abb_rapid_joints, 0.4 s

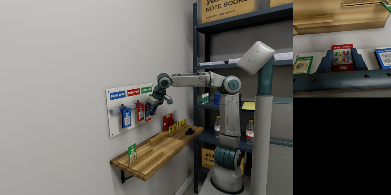R joints -80 -14 -44 99 -29 70 43, 462 125 225, 47 -3 -88, 6 100 0, 41. Torso joints 259. Camera -53 885 470, 57 -81 -15, -82 -57 -5
MoveAbsJ [-79.6,-14.4,-43.7,99.3,-28.7,70.1,43.4], vmax, fine, tool0;
g_MoveTo 40.7;
Set_torso [258.9];

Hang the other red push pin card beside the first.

MoveAbsJ [-79.7,-12.7,-45.7,98.3,-27.3,68.9,41.5], vmax, fine, tool0;
g_MoveTo 38.8;
